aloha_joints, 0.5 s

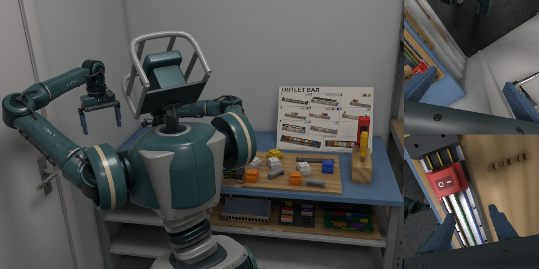R joints 90 33 -92 84 -90 88 9, 528 -165 82, 1 0 -100, 67 -75 0, 56. L joints 128 30 -97 97 -56 98 -113, 404 103 316, 0 0 -100, 0 100 0, 110. Torso joints 387. Base. Camera -1005 458 836, 82 -44 -38, -49 -87 -6
[2.230, 0.529, -1.701, 1.686, -0.982, 1.712, -1.979, 1.00, 1.570, 0.584, -1.609, 1.463, -1.572, 1.528, 0.151, 0.51, 0.387, 0.000, 0.000, 0.000]

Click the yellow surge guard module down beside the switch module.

[2.230, 0.529, -1.702, 1.687, -0.983, 1.712, -1.979, 1.00, 1.561, 1.006, -1.596, 1.719, -1.581, 1.541, 0.229, 0.51, 0.387, 0.000, 0.000, 0.000]
